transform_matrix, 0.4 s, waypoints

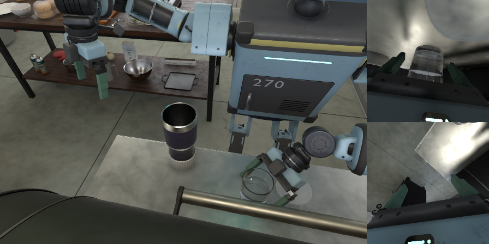R 332 -521 280, 13 -9 -99, 56 83 0, 110. L 415 -60 31, 38 -58 -72, 83 55 0, 110. Camera 778 -162 652, -68 -18 -71, -22 97 -4
right matrix: -0.816 0.564 0.127 0.332 0.556 0.826 -0.090 -0.521 -0.156 -0.003 -0.988 0.280; gripper: 0.110
left matrix: -0.399 0.833 0.384 0.415 0.596 0.554 -0.581 -0.060 -0.696 -0.003 -0.718 0.031; gripper: 0.110

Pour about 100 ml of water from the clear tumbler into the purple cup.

left matrix: -0.399 0.833 0.384 0.415 0.596 0.554 -0.581 -0.060 -0.697 -0.003 -0.717 0.032; gripper: 0.049
